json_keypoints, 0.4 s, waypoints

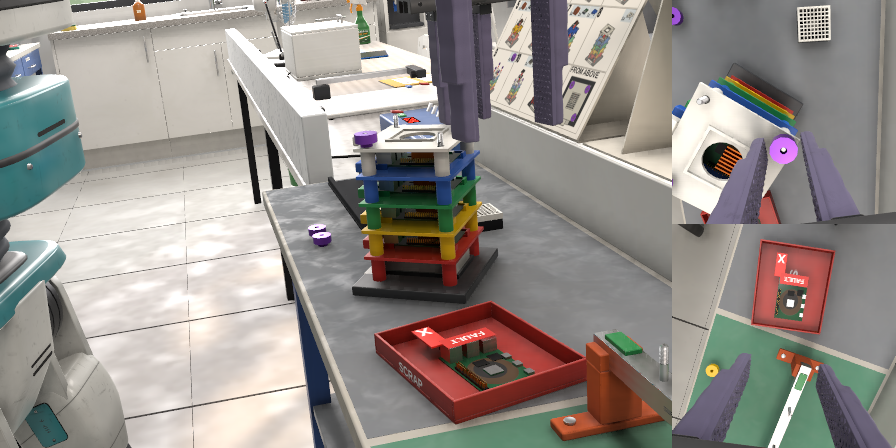R 601 -265 249, 0 0 -100, 91 42 0, 64. L 600 68 193, 1 0 -100, 95 30 1, 33. Base. Camera 510 -901 379, -7 95 -30, 99 4 -11
{"right": {"points": [600.6, -265.3, 368.8, 562.9, -282.6, 248.7, 638.9, -247.4, 249.0]}, "left": {"points": [599.2, 67.1, 312.6, 625.3, 75.7, 192.8, 574.4, 59.4, 192.4]}, "base": [0.0, 0.0, 0.000]}

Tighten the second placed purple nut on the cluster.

{"right": {"points": [599.9, -264.7, 368.3, 562.5, -282.5, 248.1, 638.5, -247.2, 248.4]}, "left": {"points": [599.0, 67.9, 313.2, 607.4, 93.3, 193.2, 591.2, 42.5, 193.2]}, "base": [0.1, -0.1, 0.000]}
